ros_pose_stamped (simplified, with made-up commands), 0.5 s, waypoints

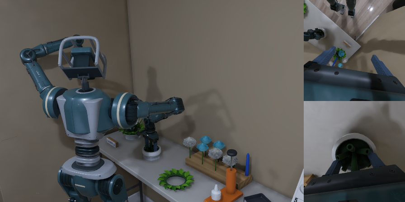R 441 -159 59, 1 0 -100, 46 89 1, 73. L 340 241 575, 0 0 -100, 0 100 0, 110. Base. Camera -1234 -926 1037, 86 38 -33, 39 -92 -5
right_pose: {position: {x: 0.4405, y: -0.1589, z: 0.0587}, orientation: {x: 0.237, y: 0.972, z: 0.002, w: 0.005}}
right_gripper: {position: 0.0734}
left_pose: {position: {x: 0.3395, y: 0.2414, z: 0.5749}, orientation: {x: -0.001, y: 1.000, z: 0.000, w: 0.000}}
left_gripper: {position: 0.1100}
base: {forward: 0.0000, left: 0.0000, turn_left: 0.000}

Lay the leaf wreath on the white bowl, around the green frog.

right_pose: {position: {x: 0.4348, y: -0.1693, z: 0.1468}, orientation: {x: 0.237, y: 0.971, z: 0.009, w: -0.001}}
left_pose: {position: {x: 0.3395, y: 0.2414, z: 0.5750}, orientation: {x: -0.001, y: 1.000, z: 0.000, w: 0.000}}
base: {forward: 0.0001, left: -0.0001, turn_left: 0.000}
